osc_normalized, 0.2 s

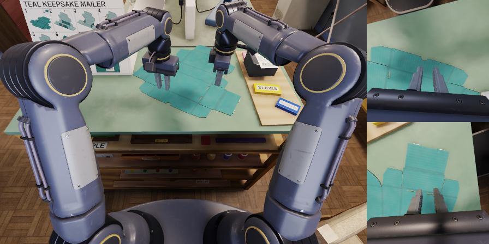R 565 -132 112, 0 0 -100, -97 24 0, 23. L 540 73 105, -1 0 -100, 30 95 0, 20. Base. Head 0 54. Camera 47 -1 566, 58 0 -82, 0 -100 0

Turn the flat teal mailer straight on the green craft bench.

[0.259, -0.017, -0.026, 0.001, -0.003, -0.064, 0.59, -0.002, 0.000, -0.001, 0.000, 0.000, 0.000, 0.63, 0.000, 0.000, 0.000, 0.000, 0.000]
